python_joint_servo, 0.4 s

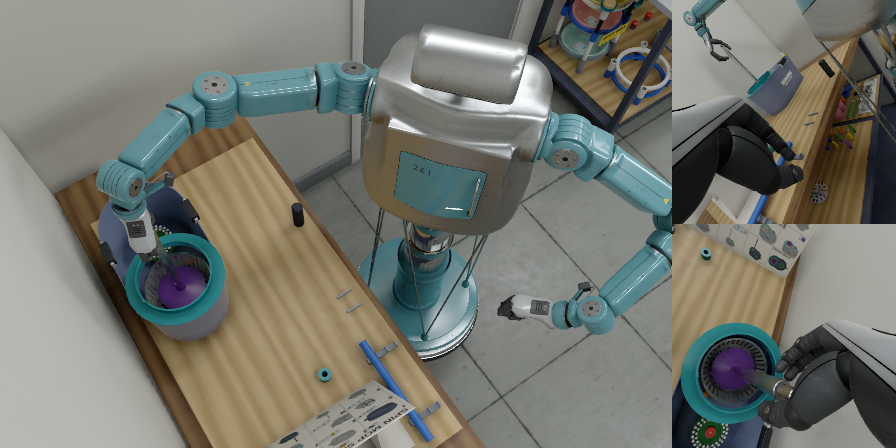R joints 113 62 -102 54 96 -91 -35, 460 -561 452, -39 -26 -88, 81 36 -46, 38, tips 15 21 124, 21 73 125, 4 73 125. L joints 12 72 -40 110 125 -50 -87, 300 241 208, 1 -34 -94, -7 94 -34, 2, tips 15 -34 124, 16 -59 125, 6 -44 74. Torso joints 465. Base. Camera 956 50 1775, -43 -16 -89, -31 95 -2
right.servo_j([1.965, 1.076, -1.777, 0.938, 1.675, -1.587, -0.603])
right.gripper.move(0.038)
right.move_thumb(0.015, 0.021, 0.124)
right.move_index(0.021, 0.073, 0.125)
right.move_middle(0.004, 0.073, 0.125)
left.servo_j([0.211, 1.263, -0.693, 1.916, 2.177, -0.865, -1.527])
left.gripper.move(0.002)
left.move_thumb(0.015, -0.034, 0.124)
left.move_index(0.016, -0.059, 0.125)
left.move_middle(0.006, -0.044, 0.074)
torso.move(0.465)
base.move(0.000, 0.000, 0.000)

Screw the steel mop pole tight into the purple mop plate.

right.servo_j([1.927, 1.087, -1.698, 0.953, 1.753, -1.705, -1.500])
right.gripper.move(0.037)
right.move_thumb(0.016, 0.021, 0.124)
left.servo_j([0.210, 1.264, -0.692, 1.917, 2.177, -0.865, -1.528])
left.move_thumb(0.015, -0.035, 0.124)
left.move_index(0.015, -0.059, 0.125)
